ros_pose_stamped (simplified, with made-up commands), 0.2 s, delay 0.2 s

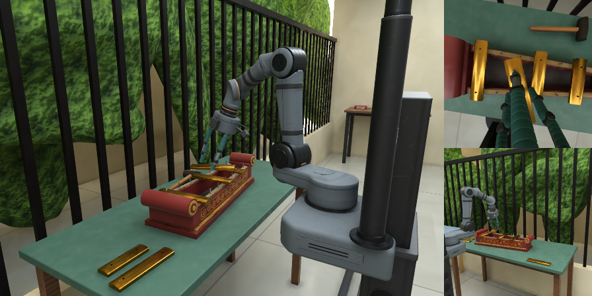R 533 -83 190, 32 14 -94, 76 -62 17, 52. Base. Camera -95 873 526, 50 -83 -24, -86 -51 -1
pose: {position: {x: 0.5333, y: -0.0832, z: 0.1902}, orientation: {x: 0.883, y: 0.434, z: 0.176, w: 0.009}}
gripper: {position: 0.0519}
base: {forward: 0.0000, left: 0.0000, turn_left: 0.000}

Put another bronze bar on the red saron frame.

pose: {position: {x: 0.5618, y: -0.1720, z: 0.1799}, orientation: {x: 0.927, y: 0.328, z: 0.178, w: 0.034}}
gripper: {position: 0.0401}
base: {forward: 0.0000, left: -0.0001, turn_left: 0.000}
